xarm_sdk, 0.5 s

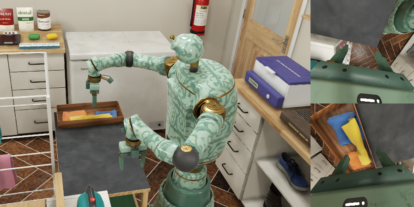R 483 -310 153, 0 -1 -100, 14 99 -1, 80. L 394 216 123, -1 -1 -100, -100 -1 1, 80. Base. Camera 712 1371 1132, -28 -82 -50, -96 28 8
right.set_servo_cartesian([483.3, -309.9, 153.2, -179.2, 0.2, 171.9])
right.set_gripper_position(616)
left.set_servo_cartesian([394.2, 216.0, 123.1, 179.2, -0.3, -89.6])
left.set_gripper_position(619)
base.move(0.0, 0.0, 0.0)

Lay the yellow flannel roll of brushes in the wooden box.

right.set_servo_cartesian([457.4, -260.9, 166.1, -179.4, 0.1, 158.5])
left.set_servo_cartesian([394.2, 216.0, 123.2, 179.3, -0.3, -89.6])
base.move(-0.1, 0.0, 0.0)
